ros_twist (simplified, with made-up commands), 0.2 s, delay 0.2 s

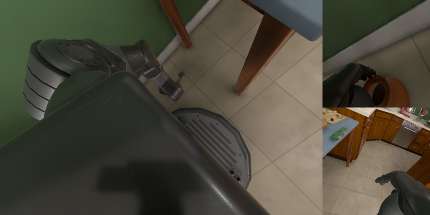R 449 -235 930, 7 25 -97, 96 -26 0, 96, tips 15 -12 123, 23 103 125, 7 106 126, -10 40 66, -22 39 60. L 172 389 59, 0 0 -100, 31 -95 0, 96, tips 15 12 123, 21 -105 124, 4 -106 125, -12 -106 121, -28 -104 103. Base. Head 49 66. Camera 261 44 987, -22 31 -93, 65 -66 -38

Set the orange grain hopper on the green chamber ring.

right_twist: {linear: {x: 0.000, y: 0.000, z: 0.000}, angular: {x: 0.00, y: 0.00, z: 0.00}}
right_gripper: {position: 0.096}
right_thumb: {thumb_x: 0.000, thumb_y: 0.000, thumb_z: 0.000}
right_index: {index_x: 0.000, index_y: 0.000, index_z: 0.000}
right_middle: {middle_x: 0.000, middle_y: 0.000, middle_z: 0.000}
right_ring: {ring_x: 0.000, ring_y: 0.000, ring_z: 0.000}
right_little: {little_x: 0.000, little_y: 0.000, little_z: 0.000}
left_twist: {linear: {x: 0.000, y: 0.000, z: 0.000}, angular: {x: 0.00, y: 0.00, z: 0.00}}
left_gripper: {position: 0.096}
left_thumb: {thumb_x: -0.001, thumb_y: -0.011, thumb_z: 0.004}
left_index: {index_x: 0.000, index_y: 0.012, index_z: 0.002}
left_middle: {middle_x: 0.000, middle_y: 0.015, middle_z: 0.000}
left_ring: {ring_x: 0.000, ring_y: 0.015, ring_z: 0.000}
left_little: {little_x: 0.000, little_y: 0.010, little_z: 0.005}
cmd_vel: {linear: {x: 0.000, y: 0.000}, angular: {z: 0.00}}
head: {pan: 0.00, tilt: 0.00}
